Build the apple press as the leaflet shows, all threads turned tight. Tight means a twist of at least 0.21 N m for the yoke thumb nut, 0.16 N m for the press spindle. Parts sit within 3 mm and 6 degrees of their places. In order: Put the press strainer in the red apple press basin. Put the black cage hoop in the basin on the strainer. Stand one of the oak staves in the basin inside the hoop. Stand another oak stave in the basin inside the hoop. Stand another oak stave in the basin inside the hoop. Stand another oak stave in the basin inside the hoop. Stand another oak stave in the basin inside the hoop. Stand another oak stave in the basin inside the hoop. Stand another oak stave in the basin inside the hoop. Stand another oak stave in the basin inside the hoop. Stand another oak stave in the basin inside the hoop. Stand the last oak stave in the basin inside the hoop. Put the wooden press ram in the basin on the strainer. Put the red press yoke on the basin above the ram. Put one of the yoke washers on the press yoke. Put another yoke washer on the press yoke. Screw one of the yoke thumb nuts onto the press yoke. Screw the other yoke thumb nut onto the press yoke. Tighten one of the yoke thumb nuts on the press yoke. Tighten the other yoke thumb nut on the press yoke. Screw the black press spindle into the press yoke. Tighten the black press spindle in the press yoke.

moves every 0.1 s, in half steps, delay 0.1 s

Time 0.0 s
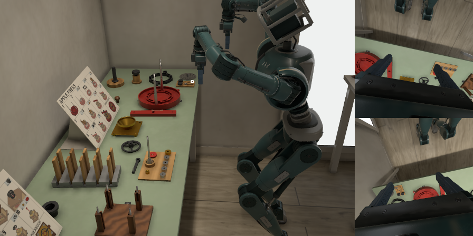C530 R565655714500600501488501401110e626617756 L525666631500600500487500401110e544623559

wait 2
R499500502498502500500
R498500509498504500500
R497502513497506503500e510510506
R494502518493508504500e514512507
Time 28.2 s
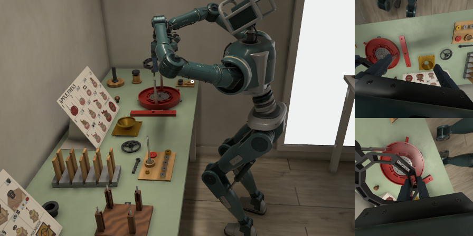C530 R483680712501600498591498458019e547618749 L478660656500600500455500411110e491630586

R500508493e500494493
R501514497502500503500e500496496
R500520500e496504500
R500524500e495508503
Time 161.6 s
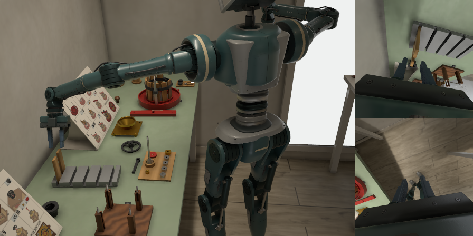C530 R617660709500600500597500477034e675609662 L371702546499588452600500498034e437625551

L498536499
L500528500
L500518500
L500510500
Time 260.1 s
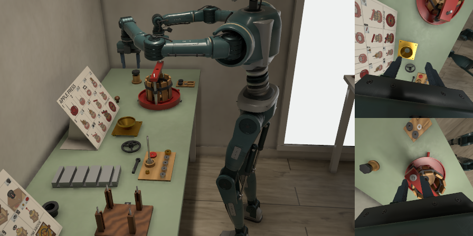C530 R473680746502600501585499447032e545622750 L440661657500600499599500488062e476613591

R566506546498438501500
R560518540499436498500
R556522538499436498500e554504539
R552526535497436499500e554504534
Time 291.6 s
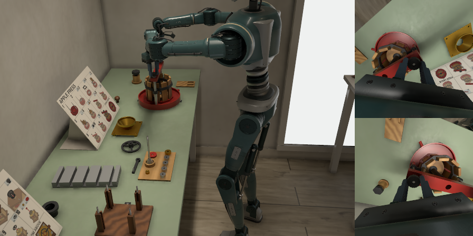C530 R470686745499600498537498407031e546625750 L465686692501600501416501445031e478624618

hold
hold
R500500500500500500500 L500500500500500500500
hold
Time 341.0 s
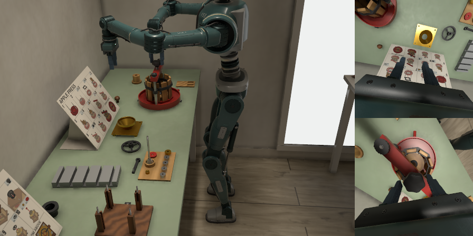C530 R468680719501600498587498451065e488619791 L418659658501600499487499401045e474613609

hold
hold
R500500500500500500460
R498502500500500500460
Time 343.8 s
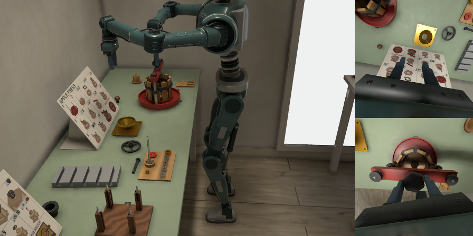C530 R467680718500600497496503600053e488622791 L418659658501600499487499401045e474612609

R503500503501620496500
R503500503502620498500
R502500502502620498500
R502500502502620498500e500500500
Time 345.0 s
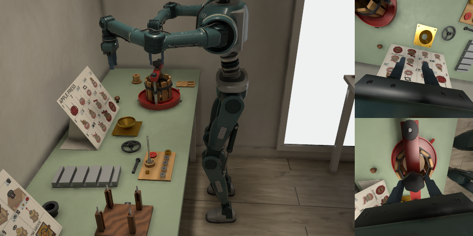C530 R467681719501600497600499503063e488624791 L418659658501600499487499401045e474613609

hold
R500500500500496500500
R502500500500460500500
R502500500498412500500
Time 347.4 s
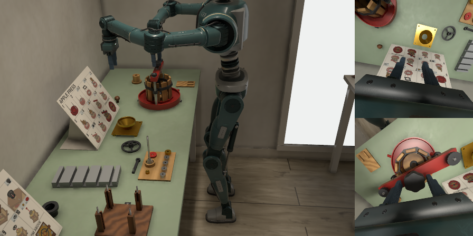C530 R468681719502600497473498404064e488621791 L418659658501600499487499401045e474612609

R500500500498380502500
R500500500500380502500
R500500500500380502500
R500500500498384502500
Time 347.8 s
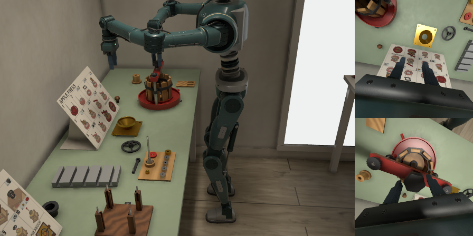C530 R468681719501600498557497418064e488620791 L418659658501600499487499401045e474612609

R500500500498420500500
R500500500500466500500
hold
hold
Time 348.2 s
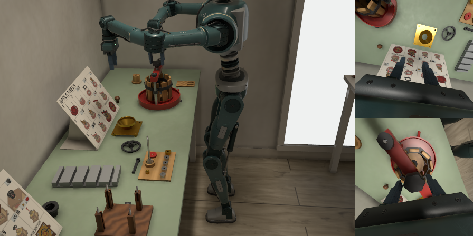C530 R468681719501600497588498453064e488620791 L418659658501600499487499401045e474612609

R500500500500500500460
R500500500500500500460
R500500500500500500460
R500500500500500500490
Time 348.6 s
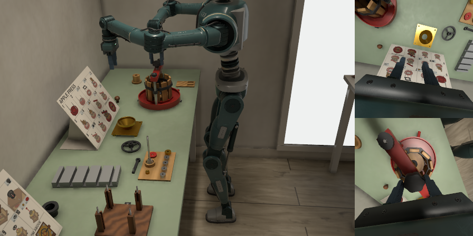C530 R468681719501600497588498453054e488620791 L418659658501600499487499401045e474612609

R500500500500504500490
R500500500500540500490
R500500500502586500500
R498500500502614498500
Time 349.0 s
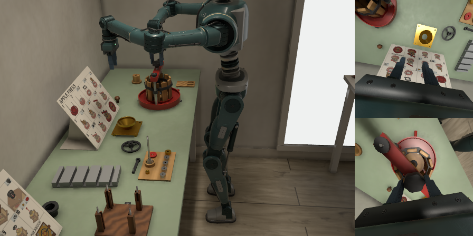C530 R468681719501600498570497429053e488621791 L418659658501600499487499401045e474612609

R498500500502620498500
R498500502502620500500
R498500502502620500500
R498500502502622500500
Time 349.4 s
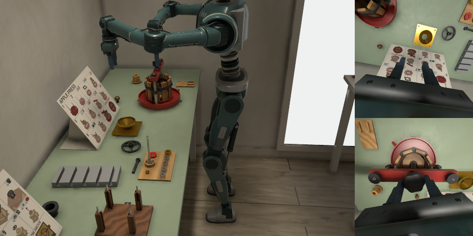C530 R468681718502600497501497400053e488622791 L418659658501600499487499401045e474612609

R497500505502622498500e500496500
R497500505502620498500
R497500505503620497500
R499500506503620497500
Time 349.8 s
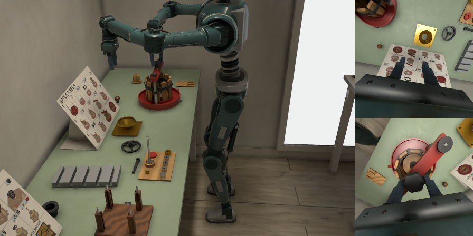C530 R468681718501600496416499445053e488622791 L418659658501600499487499401045e474612609

R499500506503620497500
R499500506505622497500
R501500506505622495500
R501500506503620495500
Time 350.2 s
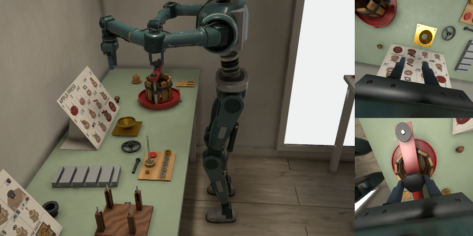C530 R467681718500600497405501530053e488624791 L418659658501600499487499401045e474612609

R501502506501620496500
R503502505501620496500
R503502505501620496500
R503502505501620494500
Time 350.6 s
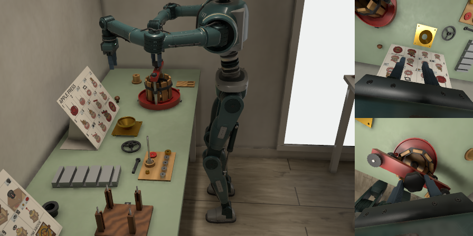C530 R467681718500600497453502588053e488625791 L418659658501600499487499401045e474612609

R503502503499620494500
R505502503499620496500e503504505
R505502503500622498500
R504502501500620498500
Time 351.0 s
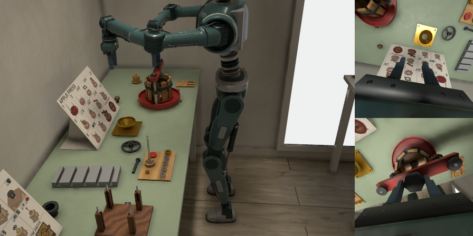C530 R467681718501600498539502592053e488626791 L418659658501600499487499401045e474612609

R504502501499620496500
R504502501501620496500
R502502502501618496500
R502502500501580496500
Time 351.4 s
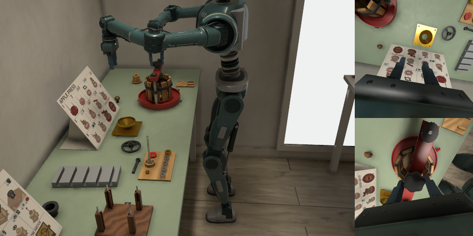C530 R467682719500600497596501528053e489629791 L418659658501600499487499401045e474612609

R502500500501534496500
hold
hold
R502500500500500498511
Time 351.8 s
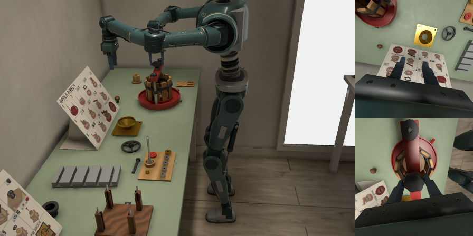C530 R467682719500600497600500503053e489630791 L418659658501600499487499401045e474612609

hold
hold
hold
R500500500500496500500
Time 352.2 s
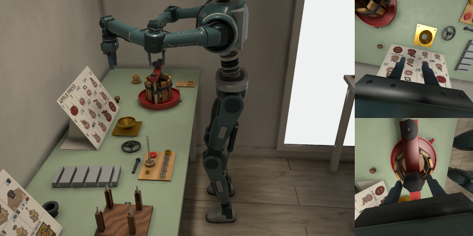C530 R468682719501600497600499503064e489630791 L418659658501600499487499401045e474612609

R500500500500460500500
R500500500500414500500
R498500500498386502500
R498500500498380502500
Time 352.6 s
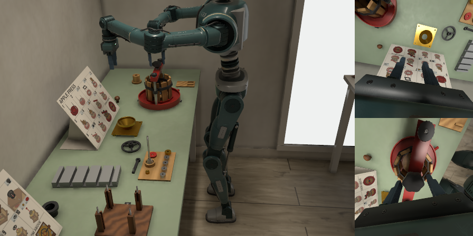C530 R468682719502600497590500543064e489629791 L418659658501600499487499401045e474612609

R500500500498380502500e498484500
R500500500498380502500
R500500500498380502500
R500500502500380502500
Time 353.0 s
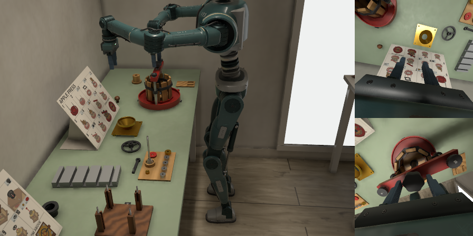C530 R467682719501600497524503597064e489626791 L418659658501600499487499401045e474612609

R500500500500380502500
R500500500498380502500
R500500500498380500500
R500500500498380500500
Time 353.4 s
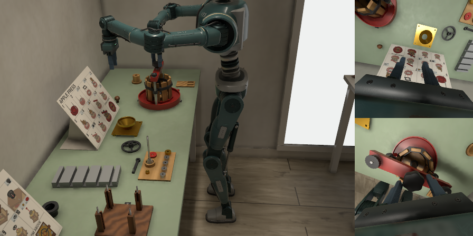C530 R468682719501600497431503573064e488625791 L418659658501600499487499401045e474612609

R500500500498380502500
R500500500498380502500
R500500500498380502500
R500500500498380502500
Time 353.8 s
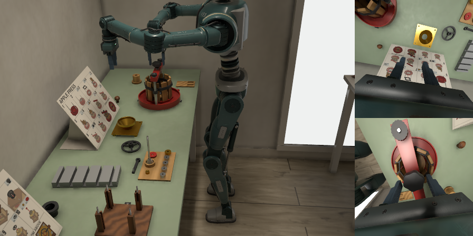C530 R468682719501600497400502504064e488624791 L418659658501600499487499401045e474612609

R500500500500380502500
R500500500500380502500
R500500500498380500500
R500500500498380500500
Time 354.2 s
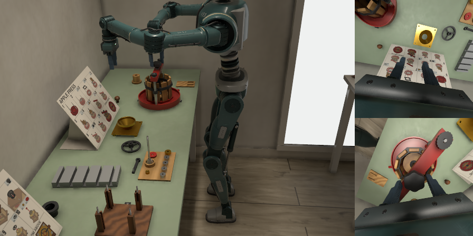C530 R468682719501600498434499425064e488623791 L418659658501600499487499401045e474612609

R500500500498380502500e497486497
R500500500498380502500
R500500500500380502500
R500498500500380502500
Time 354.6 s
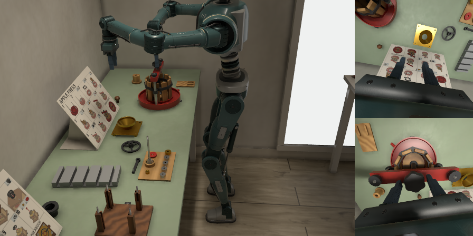C530 R468682719501600497516497401064e488621791 L418659658501600499487499401045e474613609

R500500500498380502500
R500500500498384500500
R500502500500420500500
R500500500500466500500
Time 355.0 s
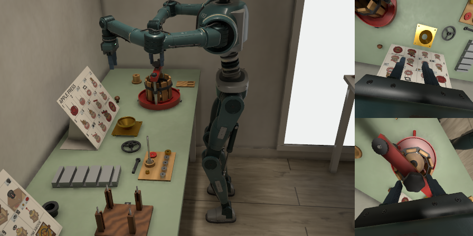C530 R468682719502600497587497450064e488621791 L418659658501600499487499401045e474613609

hold
hold
R500500500500500500460
R500500500500500500460
R500500500500500500460
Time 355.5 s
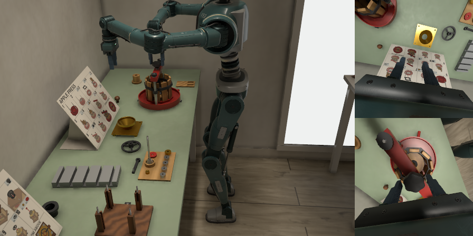C530 R468682719502600497588497453064e488621791 L418659658501600499487499401045e474613609

R500500500500500500460
R500500500500504500490
R500500500500540500490
R500502500502586500490
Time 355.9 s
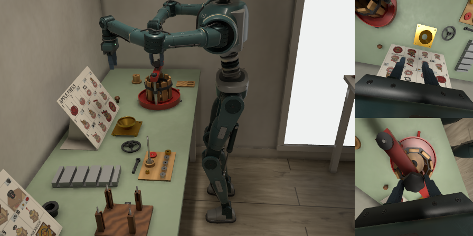C530 R468682719502600497588497452053e488621791 L418659658501600499487499401045e474613609

R498502500502614500500
R498502500502620498500
R498502502502620498500
R498502502502620498500
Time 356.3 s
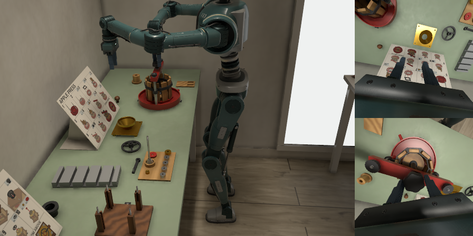C530 R468682718501600497533497406053e488622791 L418659658500600499487499401045e474613609

R497502503502620500500
R497502505504622499500e500500502
R497502505503622497500
R497502505503620497500
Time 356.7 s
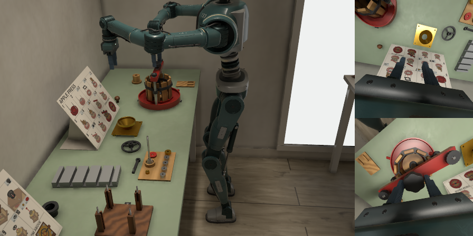C530 R468682718501600496448497415053e488623791 L418659658501600499487499401045e474613609

R499502506503620497500
R499502506503620497500
R499502506503620495500e500502500
R501502506503622495500
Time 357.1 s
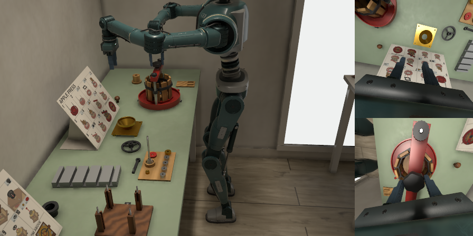C530 R467682718500600496401500486053e488624792 L418659658501600499487499401045e474613609

R501502506503622495500
R501502506503620493500
R503502505501620494500
R503502505501620496500e500500500
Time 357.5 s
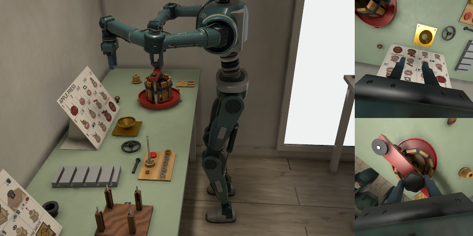C530 R467682718500600497427502568053e488625791 L418659658501600499487499401045e474613609

R503504505501620496500
R503504503501620496500
R503504503499620496500
R505504503499620496500
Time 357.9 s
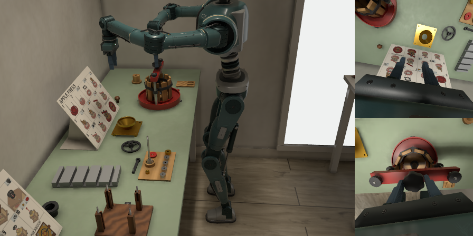C530 R467682718501600497518502598053e488626791 L418659658501600499487499401045e474613609

R505504503501620496500
R504502501501620496500
R502502502501620496500
R502502502503618495500
